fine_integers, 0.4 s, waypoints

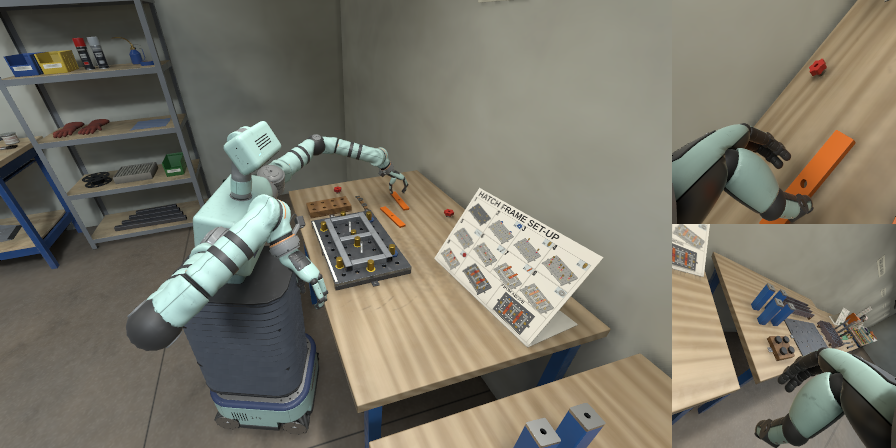R 363 -378 240, 0 -1 -100, 76 -65 1, 45, tips 13 10 104, 18 68 105, 3 68 105. L 620 525 32, -1 -3 -100, -98 -21 1, 44, tips 13 -11 105, 18 -67 105, 3 -68 105. Base. Camera 494 -887 762, -11 83 -54, 99 9 -5
36340,-37796,23991,28456,13155,1,4509,1250,1042,10431,1760,6822,10516,341,6800,10516,61977,52498,3169,24224,-19583,205,4352,1306,-1122,10454,1810,-6707,10520,318,-6760,10513,0,0,0

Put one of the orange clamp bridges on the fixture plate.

36291,-37814,24005,28462,13156,-2,4514,1256,1022,10430,1761,6827,10513,342,6868,10513,63435,53995,1952,25429,-18421,73,4410,1314,-1093,10452,1806,-6691,10520,318,-6764,10509,2,2,-2
